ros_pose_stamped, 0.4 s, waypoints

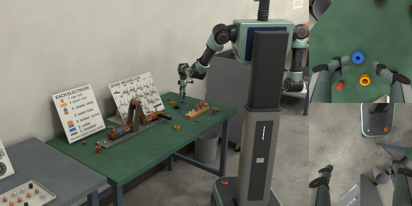R 324 -235 146, 0 0 -100, 0 100 0, 126, tips 0 -75 146, 12 74 147, -12 74 147. L 512 403 55, 0 0 -100, -100 -3 0, 51, tips 0 34 145, 12 -33 146, -12 -33 147. Base. Camera -1912 732 940, 93 -4 -36, -4 -100 -1
right_pose: {position: {x: 0.3237, y: -0.2351, z: 0.1458}, orientation: {x: 0.000, y: -1.000, z: 0.001, w: 0.001}}
right_gripper: {position: 0.1261}
right_thumb: {thumb_x: 0.0000, thumb_y: -0.0749, thumb_z: 0.1456}
right_index: {index_x: 0.0115, index_y: 0.0737, index_z: 0.1467}
right_middle: {middle_x: -0.0115, middle_y: 0.0737, middle_z: 0.1467}
left_pose: {position: {x: 0.5116, y: 0.4033, z: 0.0545}, orientation: {x: 0.718, y: -0.696, z: 0.001, w: 0.001}}
left_gripper: {position: 0.0506}
left_thumb: {thumb_x: 0.0000, thumb_y: 0.0344, thumb_z: 0.1453}
left_index: {index_x: 0.0115, index_y: -0.0333, index_z: 0.1464}
left_middle: {middle_x: -0.0115, middle_y: -0.0333, middle_z: 0.1465}
base: {forward: 0.0000, left: 0.0000, turn_left: 0.000}

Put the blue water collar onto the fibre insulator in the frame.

right_pose: {position: {x: 0.3241, y: -0.2351, z: 0.1457}, orientation: {x: 0.000, y: -1.000, z: 0.000, w: 0.001}}
right_index: {index_x: 0.0115, index_y: 0.0736, index_z: 0.1468}
right_middle: {middle_x: -0.0115, middle_y: 0.0736, middle_z: 0.1468}
left_pose: {position: {x: 0.5173, y: 0.4047, z: 0.0172}, orientation: {x: 0.715, y: -0.699, z: 0.001, w: 0.002}}
left_gripper: {position: 0.0512}
left_thumb: {thumb_x: 0.0000, thumb_y: 0.0348, thumb_z: 0.1453}
left_index: {index_x: 0.0115, index_y: -0.0340, index_z: 0.1464}
left_middle: {middle_x: -0.0115, middle_y: -0.0338, middle_z: 0.1466}
